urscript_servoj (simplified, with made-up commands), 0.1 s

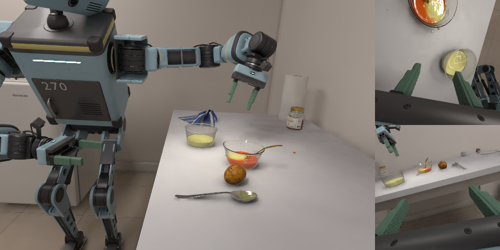R joints 75 12 -74 92 -64 13 -74, 443 202 781, 11 99 0, 99 -11 0, 110. L joints 118 117 -75 91 114 -98 -24, 252 653 909, 16 -31 -94, -6 -95 30, 60. Torso joints 297. Camera 1107 474 1074, -96 1 -28, -1 100 5
right: servoj([1.3041, 0.2035, -1.2905, 1.6047, -1.1101, 0.2219, -1.2905])
right: rq_move(0)
left: servoj([2.0605, 2.0433, -1.3128, 1.5938, 1.9814, -1.7138, -0.4154])
left: rq_move(116)
set_torso([0.297])

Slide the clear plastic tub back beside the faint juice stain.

halt
